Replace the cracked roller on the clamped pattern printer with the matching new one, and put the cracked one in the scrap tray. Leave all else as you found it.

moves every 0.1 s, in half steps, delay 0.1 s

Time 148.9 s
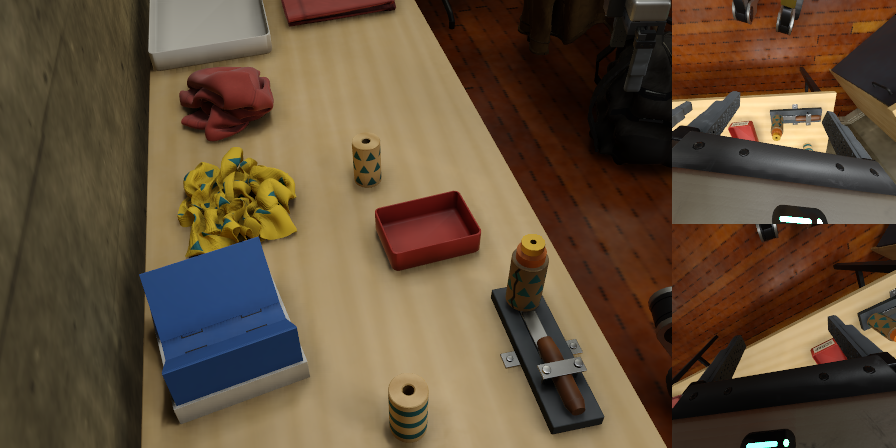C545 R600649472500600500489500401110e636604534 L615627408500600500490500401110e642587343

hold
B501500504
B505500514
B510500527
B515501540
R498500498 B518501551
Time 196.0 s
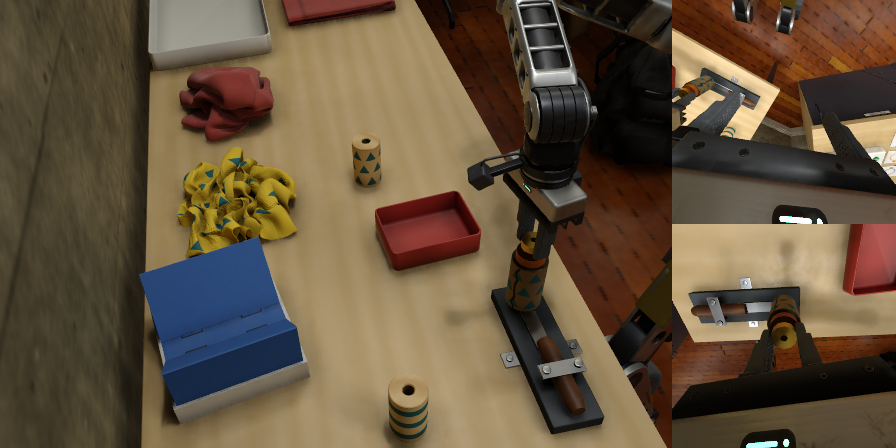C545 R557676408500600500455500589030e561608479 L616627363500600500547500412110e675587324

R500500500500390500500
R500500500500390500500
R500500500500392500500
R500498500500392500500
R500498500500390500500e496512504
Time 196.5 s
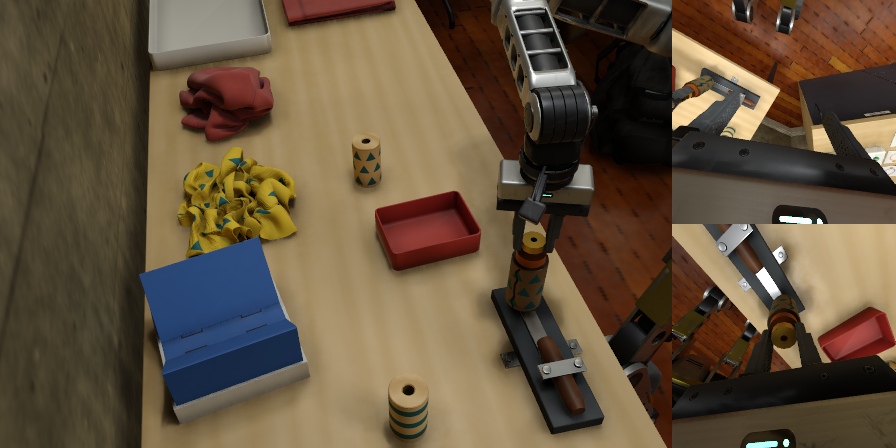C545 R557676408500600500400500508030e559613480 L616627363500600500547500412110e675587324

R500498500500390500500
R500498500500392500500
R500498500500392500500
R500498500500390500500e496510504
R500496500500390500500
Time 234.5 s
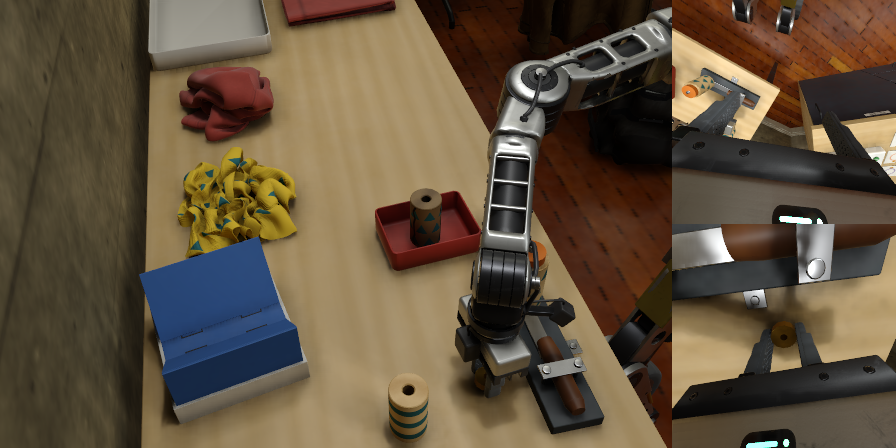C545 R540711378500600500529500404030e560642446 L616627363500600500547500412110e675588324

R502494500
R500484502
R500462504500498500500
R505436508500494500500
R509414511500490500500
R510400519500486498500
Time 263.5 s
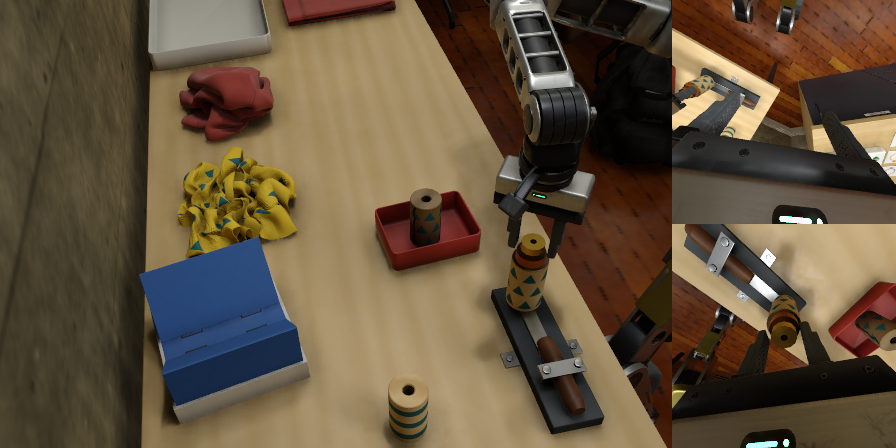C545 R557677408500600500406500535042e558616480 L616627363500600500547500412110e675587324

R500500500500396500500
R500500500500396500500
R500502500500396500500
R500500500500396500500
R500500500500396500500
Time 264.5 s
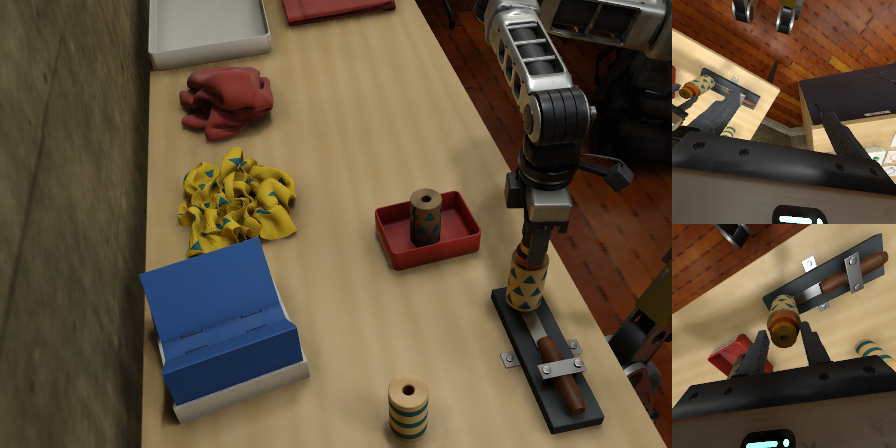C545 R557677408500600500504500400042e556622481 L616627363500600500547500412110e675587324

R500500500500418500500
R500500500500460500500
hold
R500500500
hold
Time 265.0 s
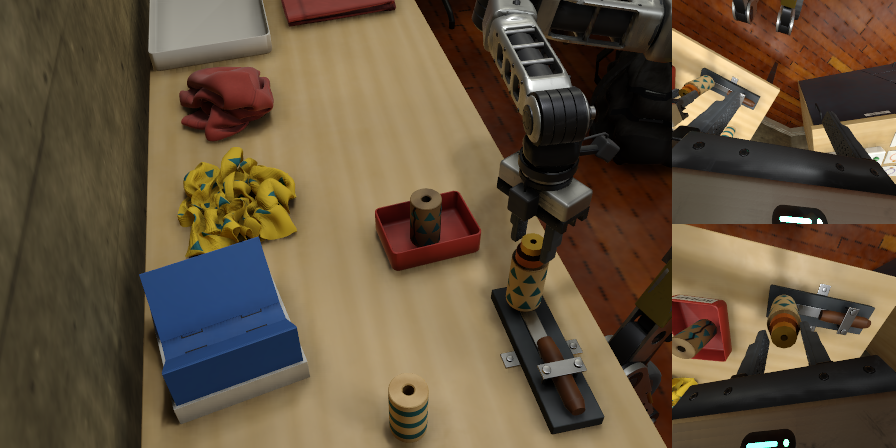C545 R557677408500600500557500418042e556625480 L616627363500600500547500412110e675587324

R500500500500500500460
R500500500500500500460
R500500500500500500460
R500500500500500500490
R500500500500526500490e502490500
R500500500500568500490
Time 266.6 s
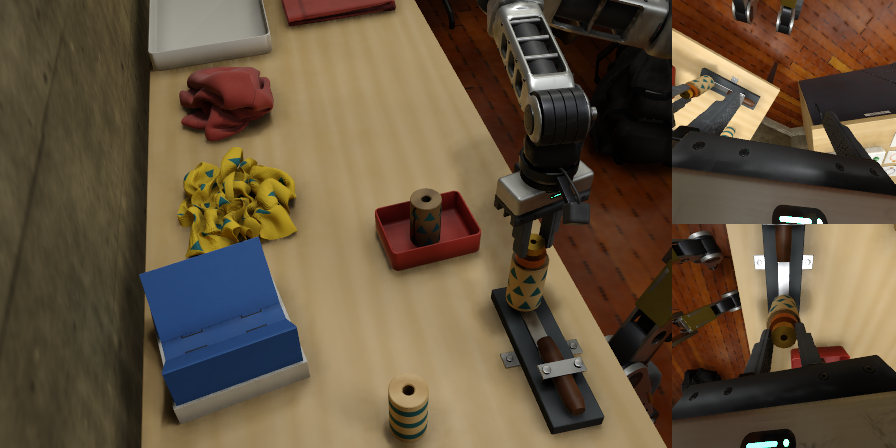C545 R557677408500600500405500470030e557618480 L616627363500600500547500412110e675587324

R500500500500610500500
R500500500500608500500
R500500500500608500500
R500500500500610500500e506482501
R500500500498610500500
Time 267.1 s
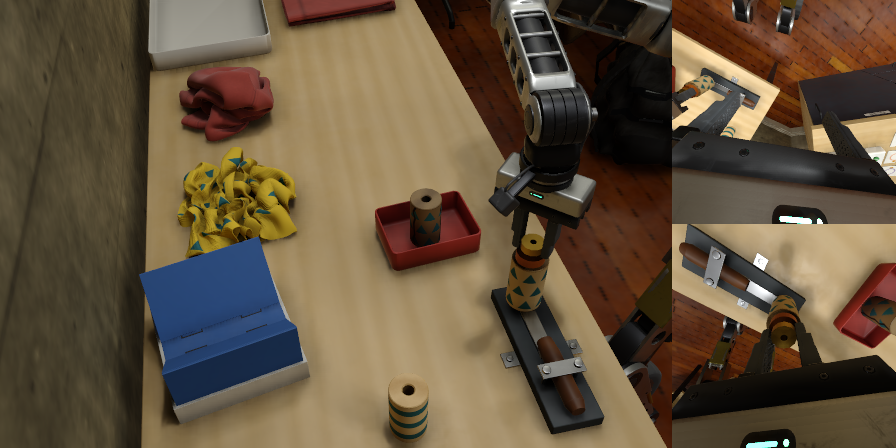C545 R557677408500600500432500573030e559613480 L616627363500600500547500412110e675587324

R500500500498610500500
R500500500500610500500e508480497
R500500500498608500500
R500500500498608500500
R500500500498610500500e510478497
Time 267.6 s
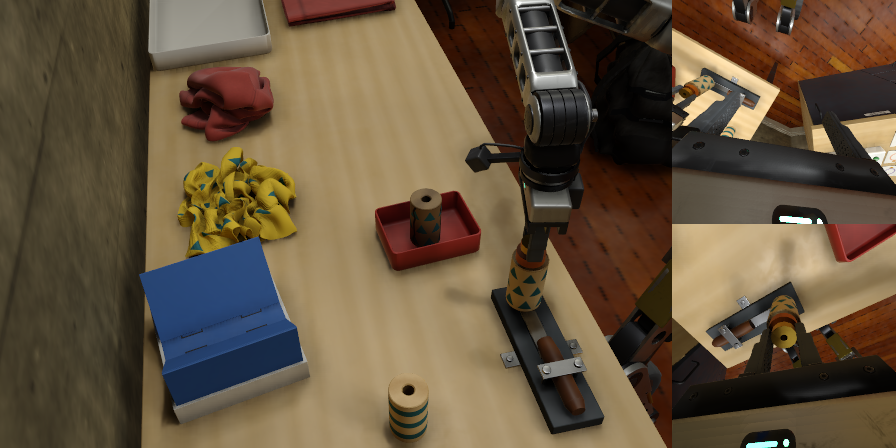C545 R557677408500600500518500598030e561609479 L616627363500600500547500412110e675587324

R500500500498586500500
R500500500500544500500
hold
hold
R500500500500504500540
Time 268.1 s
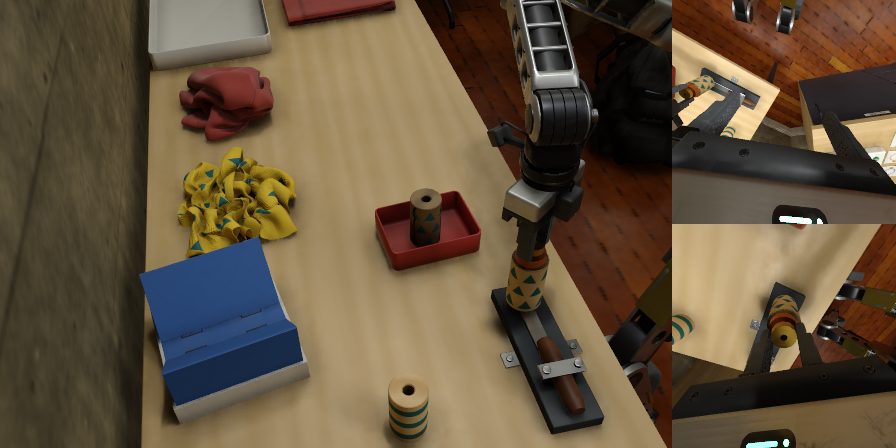C545 R557677408500600500569500573031e562606478 L616627363500600500547500412110e675587324

R500500500500504500540
R500500500500504500540
R500498500500502500536
hold
hold
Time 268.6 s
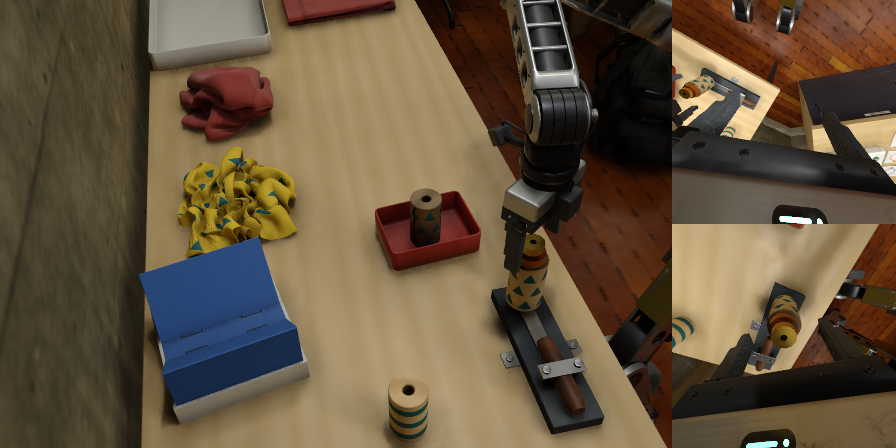C545 R557677408500600500570500572100e562606478 L616627363500600500547500412110e675587324

hold
R500492500
R500480502
R499462508500496500500
R500446516500494500500
R503434532500488500500
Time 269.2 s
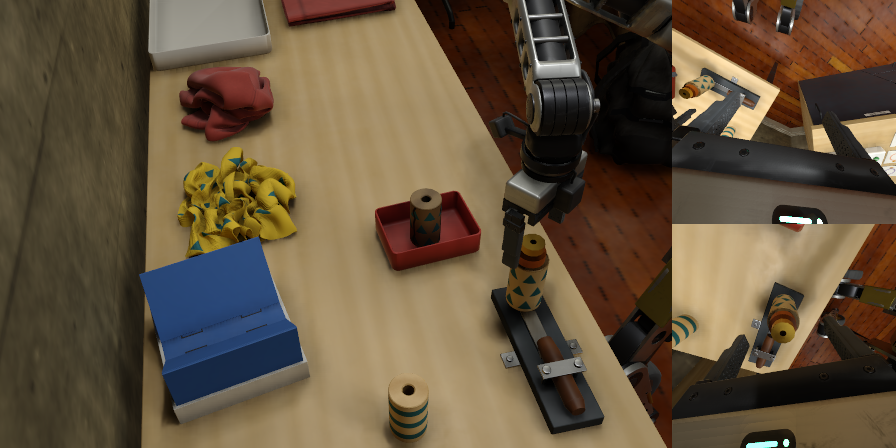C545 R557672409500600500569500572100e563604480 L616627363500600500547500412110e675587324

R505430548500482500500
R506428560500478500500
R506430566500476500500
R506436564502478498500
R505444556502480498500
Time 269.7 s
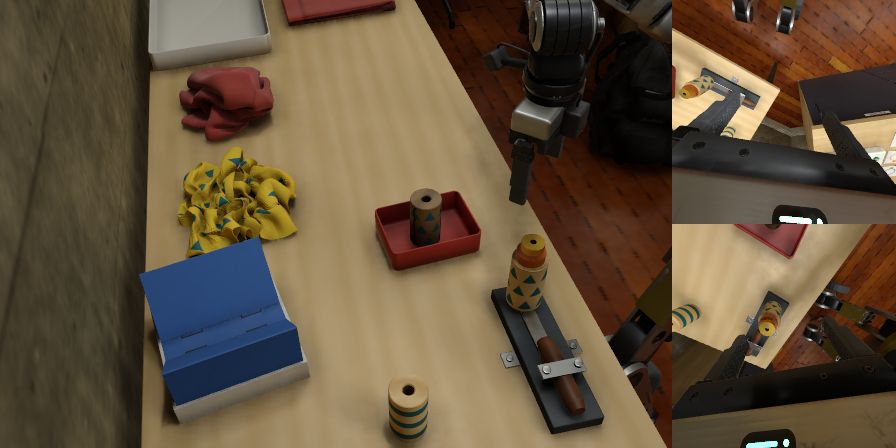C545 R558653422499600499556501583100e568601494 L616627363500600500547500412110e675587324

R504458540500484500500e519494532
R502474524500490500500
R501488510
R498496502
hold
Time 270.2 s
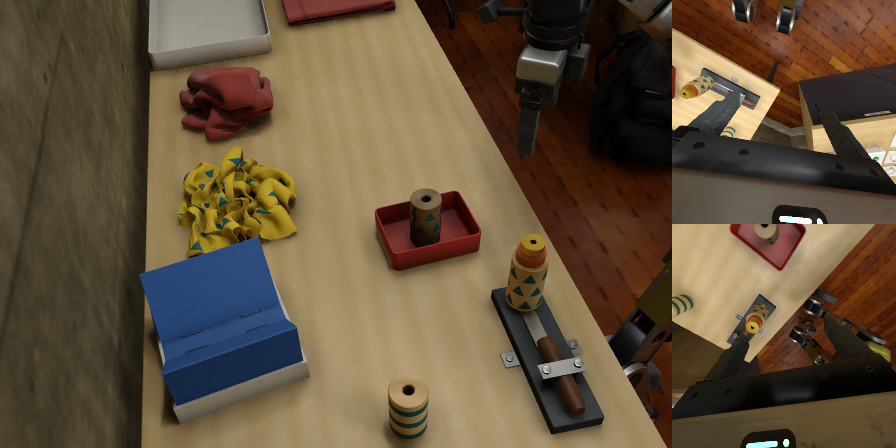C545 R559644432500600500545500589100e571600502 L616627363500600500547500412110e675587324

hold
hold
hold
hold
hold
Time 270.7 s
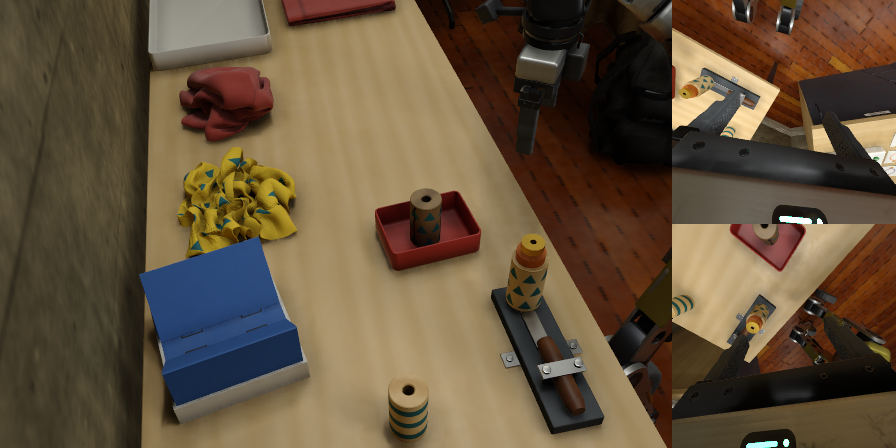C545 R559644432500600500545500589100e571600502 L616627363500600500547500412110e675587324

hold
hold
hold
hold
hold
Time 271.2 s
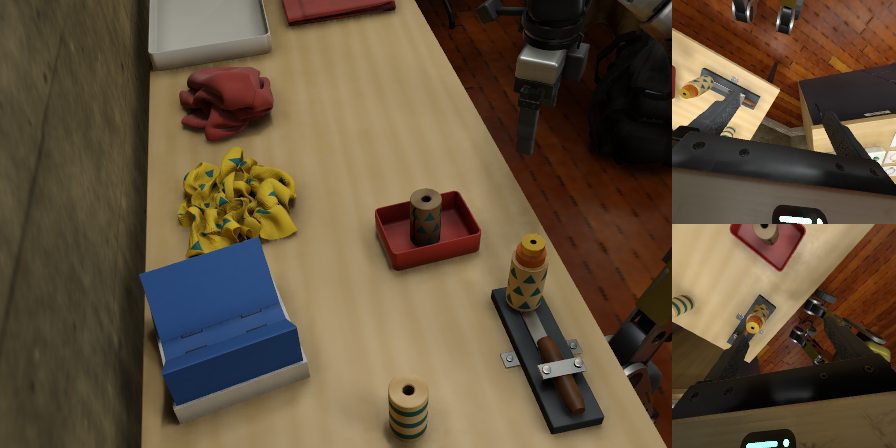C545 R559644432500600500546500589100e571600502 L616627363500600500547500412110e675587324

done
